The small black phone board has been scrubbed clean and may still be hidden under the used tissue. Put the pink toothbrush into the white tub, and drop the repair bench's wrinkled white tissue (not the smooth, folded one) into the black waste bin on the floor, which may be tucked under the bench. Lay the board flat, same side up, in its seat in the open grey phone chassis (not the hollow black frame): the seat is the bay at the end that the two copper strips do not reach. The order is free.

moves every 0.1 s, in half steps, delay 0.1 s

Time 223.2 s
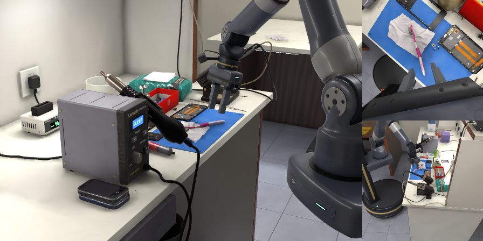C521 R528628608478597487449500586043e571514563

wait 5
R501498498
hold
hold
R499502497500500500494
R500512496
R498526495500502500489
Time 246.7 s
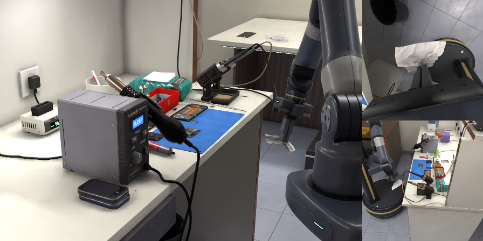C521 R582656610476595479593529524002e596533575

R498540499e500540500
R499538497e500540500
R501536498e501538498
R500538500e500540500
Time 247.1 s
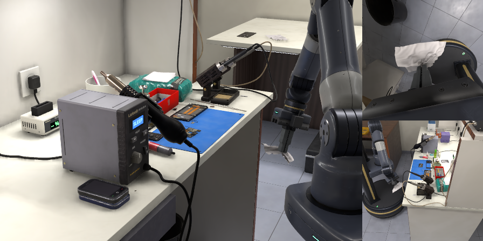C521 R582665610476595479593529524002e596541574

R500538500e500540500
R498538499e500538500
R499536497e500538500
R501532498e500536496
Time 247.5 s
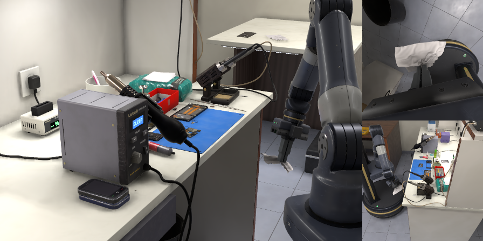C521 R582674610476595479593529524002e596550575

R500520500e500528489
hold
hold
hold
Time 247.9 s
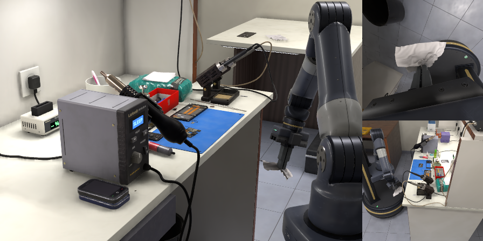C521 R582677610476595479593529524002e596554573

hold
hold
hold
R503522508490508504500
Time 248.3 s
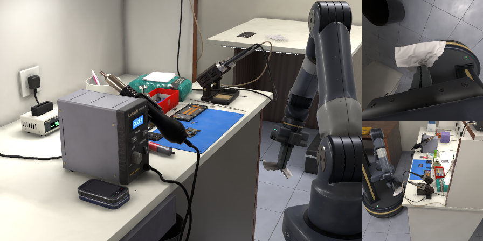C521 R582677610476595479593529524002e596554573

R508548518479516509500
R508572532473524513500
R504588543470532514500
R492596551472536516500
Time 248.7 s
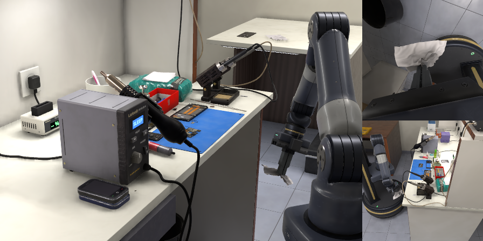C521 R583689616466588468593538505002e601571590

R480594554476538516500
R464586554477542514500
R450574553479542515500
R440558546478542517500
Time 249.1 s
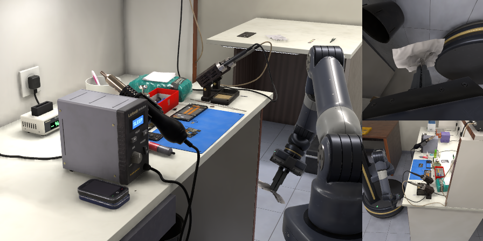C521 R577709627446576464584545470002e604597603

R429544540477540519500
R419532538476540520500
R410526538476538520500
R402524544476538520500
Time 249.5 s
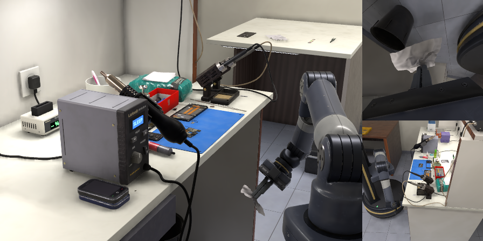C521 R561719636426561471563547438002e600615607

R390526552474540520500
R384524554475538518500
R381522552478536517500
R380516548480536516500
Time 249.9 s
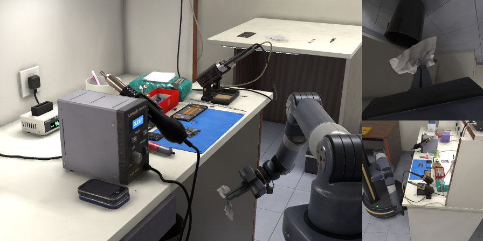C521 R534726649411543485533538414002e589633607

R377512546479536515500
R378506544479534513500
R375504539481534509500
R374502536482532508500
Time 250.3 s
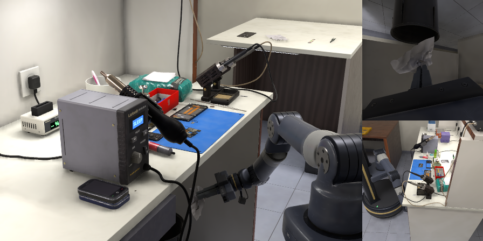C521 R511728657406534500510527404002e575644603

R378498534484528506500
R394496525490522504500
R415494517494516504500
R435494510497512503500
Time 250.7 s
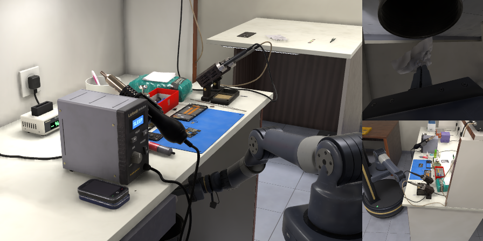C521 R487728663406531513492517402002e563654597

R454494507499510502500
R477494503
hold
hold
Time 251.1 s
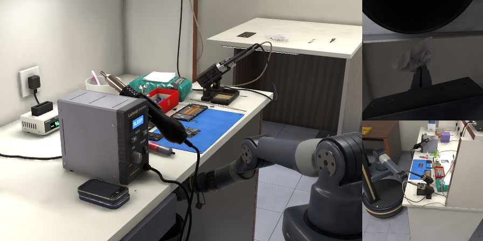C521 R478728664406530518486515402002e560656594

hold
R500498500499500502500
hold
R501498498500500500500
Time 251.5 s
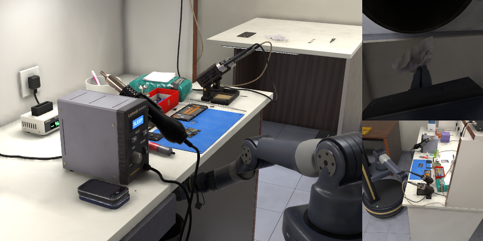C521 R478728664406529518486515402002e560657594

hold
hold
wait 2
R500498500
hold
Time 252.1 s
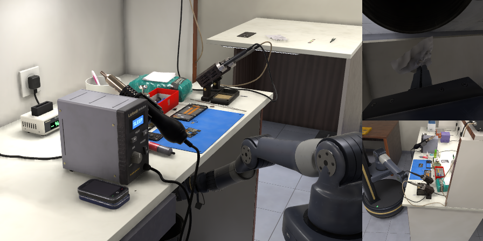C521 R478728664406529518486515402002e560656594

hold
hold
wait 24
R496486498498498506500
R493472497495498511500
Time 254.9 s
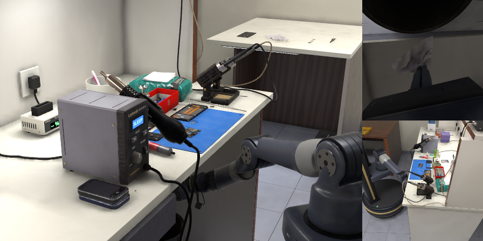C521 R478727664406528517486514402002e560657594

R489460495494496515500
R485452494492494518500
R485448494492494520500
R485448494492496520500
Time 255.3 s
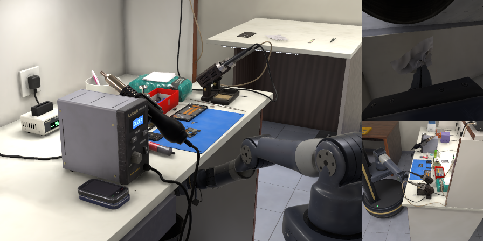C521 R475717663402516513488506401002e560656594

R484448496492496520500
R487452495492494518500
R493472495497496512500
R498488499
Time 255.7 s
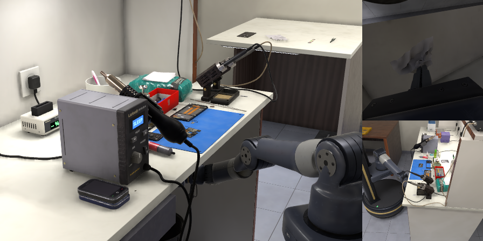C521 R472708662401505509491500400002e560658594

R501496498499500502500
R501498498
hold
R500498500500500500540
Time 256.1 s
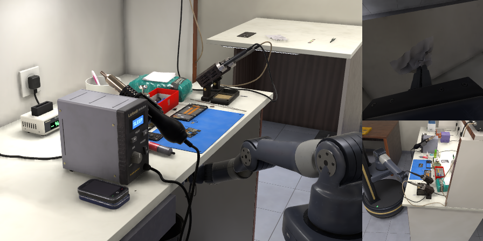C521 R472708662400504509491500400002e560658594

R500498500500500500540
R501500498500500500540
R501500498500500500540
hold
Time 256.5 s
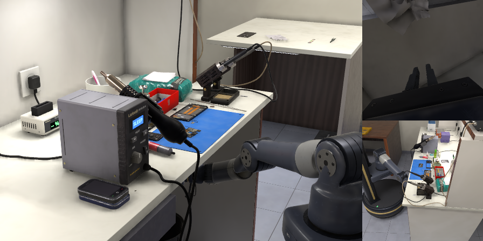C521 R472708662400504509491499400029e560658594

hold
hold
hold
hold
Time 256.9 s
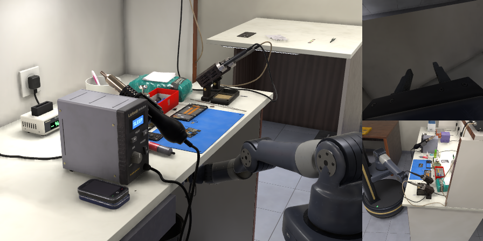C521 R472708662400504509491499400055e560658593

hold
hold
hold
hold
R532506492508494497500
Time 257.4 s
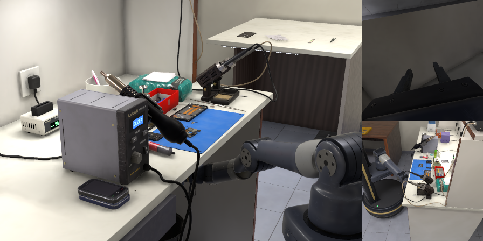C521 R472708662400504509491499400055e560658593

R567514480516488492500
R595518470522482488500
R615522459528478484500
R621522453531478483500
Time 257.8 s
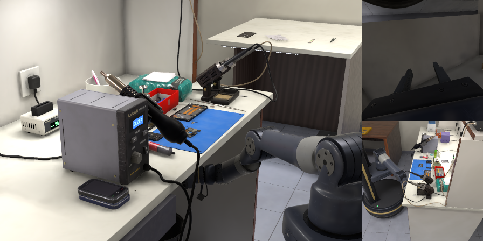C521 R492713657401512498504516401055e568645601

R624518448531478483500
R623514445531478483500
R621510444531478483500
R623504443534474482500
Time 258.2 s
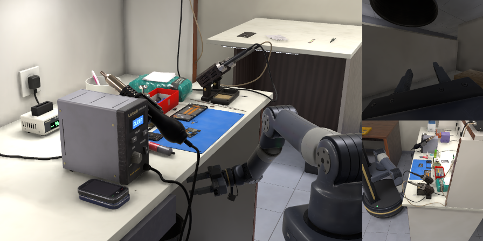C521 R515716647404525489519534408055e581630607

R622498442534472482503
R619486443534468482500
R614474446534464482504
R608462448534462482500
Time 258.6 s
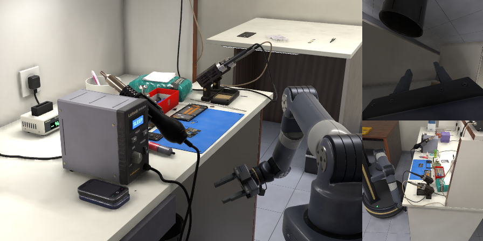C521 R541714635412541478543552426062e595614607

R596454451532464481503
R585446453534464480500
R576438454534462482504
R560430456534462482500
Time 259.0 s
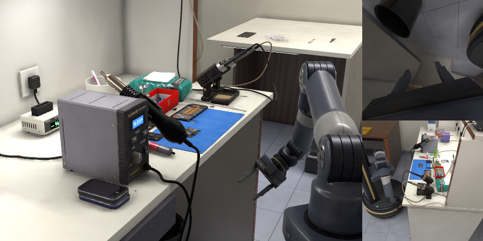C521 R562704625426559469567559455069e602593602

R546420456534462482503
R531412457533462483500
R521402459531460483504
R510396461529460482500
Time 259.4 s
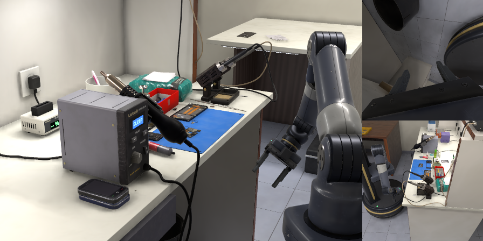C521 R571683614446578468583556495076e600568587

R499392461529460482500
R487392458529458482500
R478396458527460481500
R472410464522466483500
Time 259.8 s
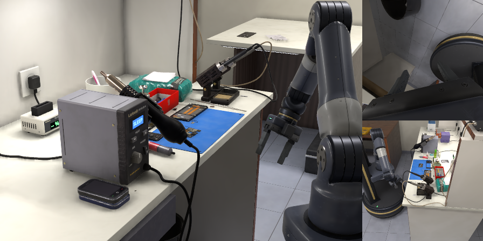C521 R569660606467591474585540532076e593547563

R470432472514474486503
R472452480510480491500
R478466486507486494500
R488482493503492497500
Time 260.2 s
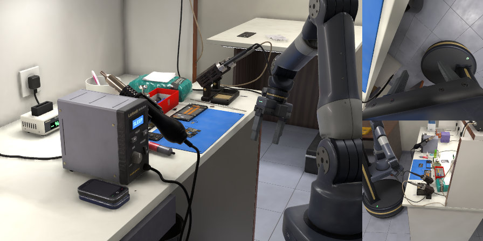C521 R564649601477595478582531548079e590541550

hold
hold
hold
hold
hold
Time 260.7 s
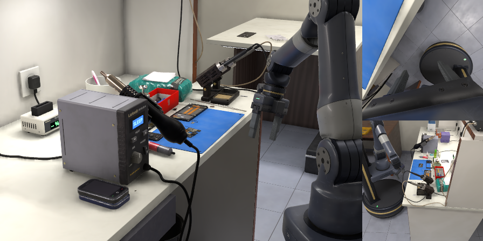C521 R563648601479595478581530550079e590540549

R480478490506490496500
R456456480510480491500
R429440473513474490500
R410436471515470489500
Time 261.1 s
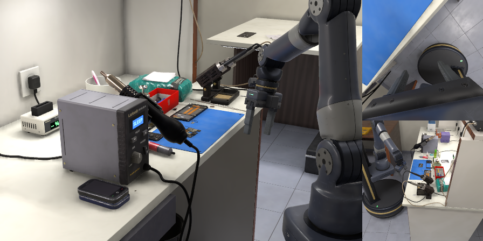C521 R554640597486597482575522562079e587538541

R397438472515468489500
R391448476515470491500
R386458483514472493500
R385470489513476495500
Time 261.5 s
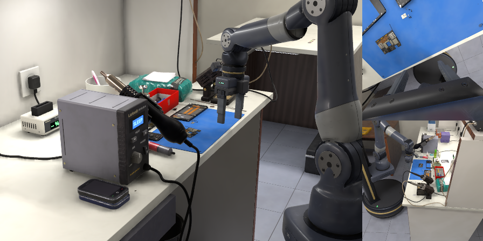C521 R531628592497600492560508579079e581538536

R396484496510480496500
R416496500508484497500
R444500500506490500500
R459500500504494502500
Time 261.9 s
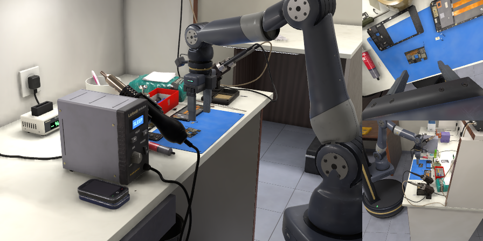C521 R512626591500600499550501587079e571541539

R477498499502496501500
R487500499
hold
hold
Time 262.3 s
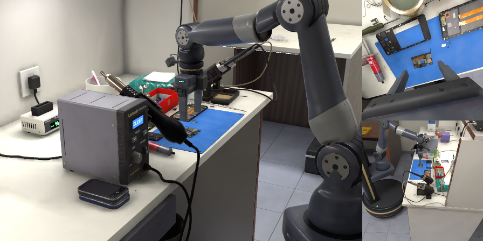C521 R508626591500600500549500587079e569542540

hold
R498516499500500500497
R496534500500502500496
R496546500
R496550500502502501500
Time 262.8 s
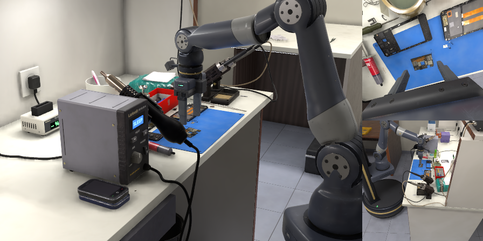C521 R507631592500600500549500587075e567543541

R496540500
R498526499
hold
hold
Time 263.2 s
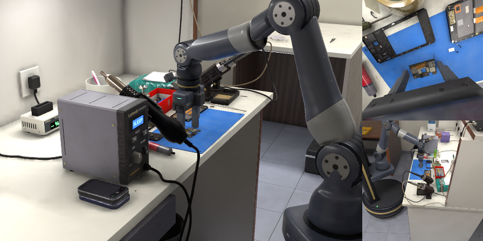C521 R507639592500600500550500587075e565544543

hold
R500502500
R500504500
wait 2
R503504499498500499496
hold
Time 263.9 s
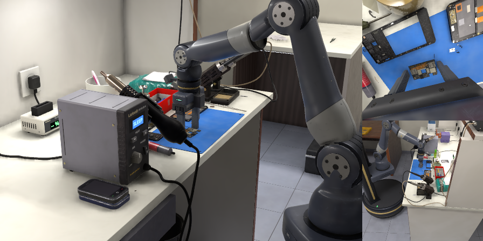C521 R507639592500600501550499587073e565544543

R501504498498500499496
R501504498500500500496
R499504497499500502496
R501504498498500499496
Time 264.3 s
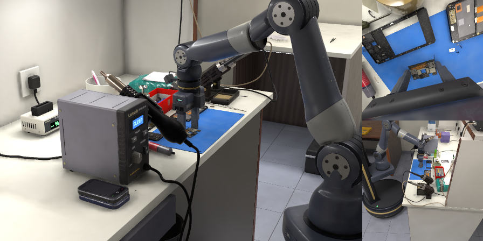C521 R507639592500600501550500587066e565544543

R501504498498500499496
hold
R501504498500500500496
hold
R501504498498500499500
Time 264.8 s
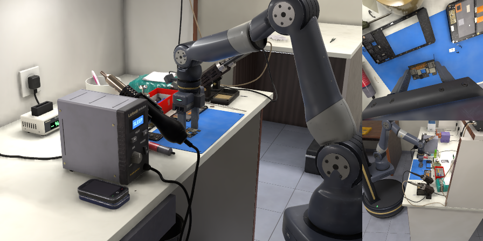C521 R507639592500600501550499587065e565544543

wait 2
R499486502498506499500
R499468508498512499500
R498466521500528500500
R496476531500542500500
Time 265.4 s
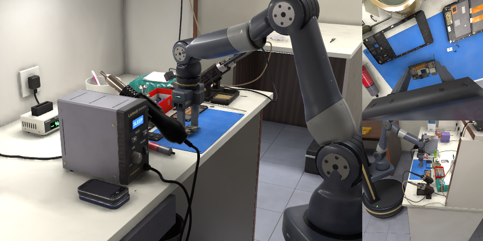C521 R506635593500600500556500583065e565544543

R494486534500548500500
R495488537502548501500
R495490537502548501500
R494490536500550500500
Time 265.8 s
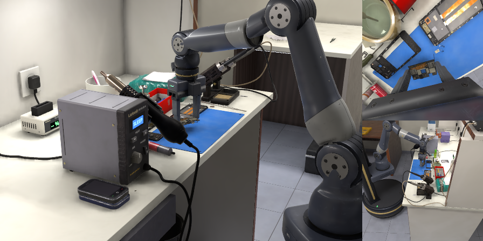C521 R505631601500600500582500557065e563546547

R494492534500550500500
R495496537500548500500
R496498535500548500500
R494500534500550500500
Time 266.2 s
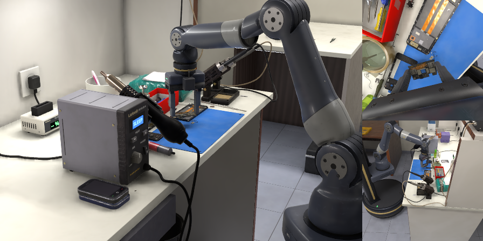C521 R504630610500600500598500518065e561550553

R495502537501550498500
R495504537501548498500
R494506536502548501500
R494508534502548501500
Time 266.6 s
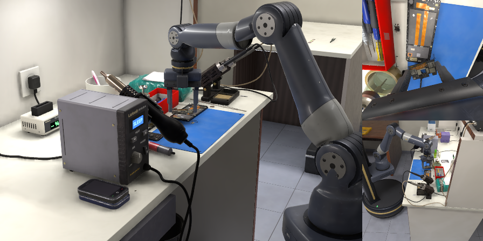C521 R502631618500600500598500480065e558554558

R497516529500542500500
R498524525500536500500
R498520514502520501500
R498512504502506501500
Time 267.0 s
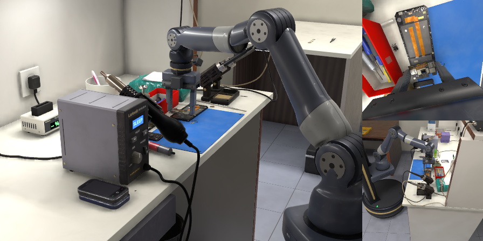C521 R501636624500600500590500456065e556558562

R501504498
R501502498
hold
hold
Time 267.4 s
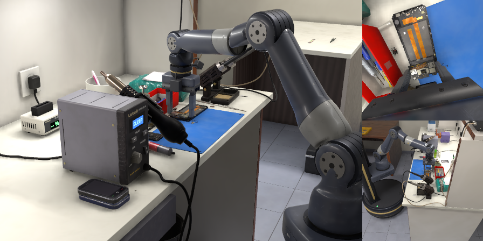C521 R501637624500600500590500456065e555558562

hold
R508500501500502500500
R514502502500504500500
hold
hold
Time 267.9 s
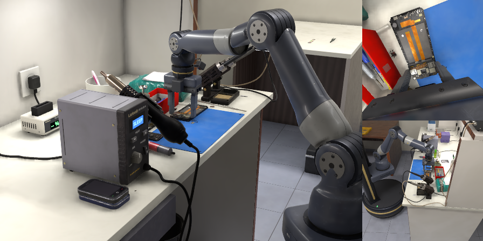C521 R503637624500600500589500454065e556558562

hold
hold
R503500499
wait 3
R501496498
R503496499
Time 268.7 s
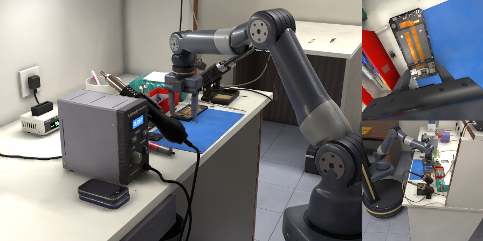C521 R503637624500600500589500454065e556557562

hold
hold
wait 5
R498500499500502500500
hold
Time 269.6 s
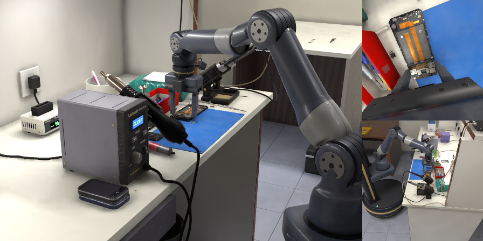C521 R503637624500600500589500454065e556557562

hold
hold
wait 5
R501500498500500500510
R501500498500500500509
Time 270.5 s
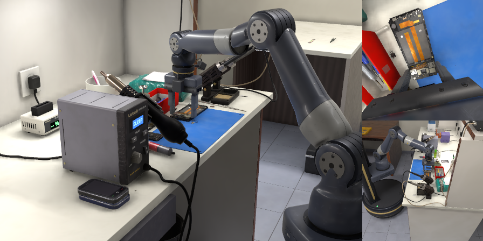C521 R503637624500600500588500453072e556558562

hold
hold
R500486500
R500464500
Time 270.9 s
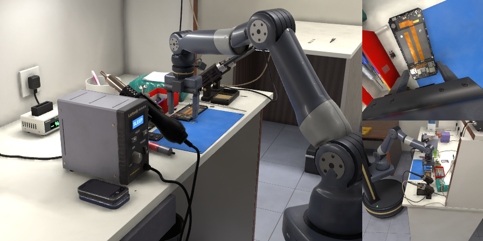C521 R503636624500600500588500453074e556557562

R501440498
R501422498
R501422498
R500432500
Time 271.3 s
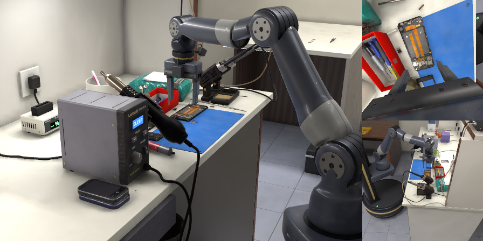C521 R503619624500600500588500453074e558555561

R500450500
R503464499
R503478499
R500486500
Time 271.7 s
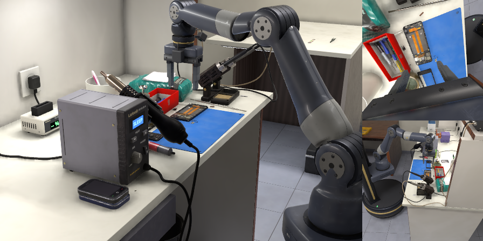C521 R503613624500600500588500453074e558555560

hold
R501498498
R501498498
hold
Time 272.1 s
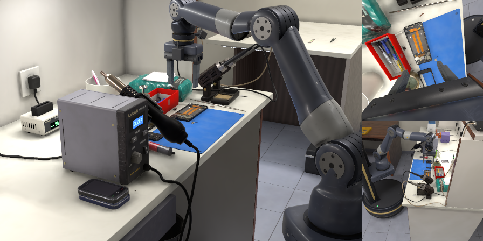C521 R503612624500600500588500453074e558555560

hold
hold
hold
hold
